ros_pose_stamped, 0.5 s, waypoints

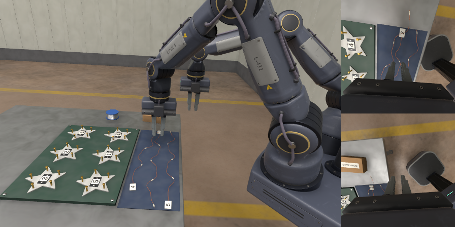R 467 162 938, 0 0 -100, -63 -78 0, 16. L 421 362 904, 0 0 -100, -59 -81 0, 16. Camera -129 753 1277, 71 -57 -41, -61 -79 5
right_pose: {position: {x: 0.4670, y: 0.1619, z: 0.9376}, orientation: {x: 0.943, y: -0.332, z: -0.001, w: 0.002}}
right_gripper: {position: 0.0157}
left_pose: {position: {x: 0.4210, y: 0.3620, z: 0.9044}, orientation: {x: -0.951, y: 0.310, z: -0.002, w: 0.001}}
left_gripper: {position: 0.0160}

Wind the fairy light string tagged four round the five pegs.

right_pose: {position: {x: 0.4945, y: 0.2590, z: 0.8972}, orientation: {x: 0.943, y: -0.331, z: 0.000, w: -0.001}}
left_pose: {position: {x: 0.3047, y: 0.5220, z: 0.8964}, orientation: {x: -0.958, y: 0.288, z: 0.000, w: -0.001}}
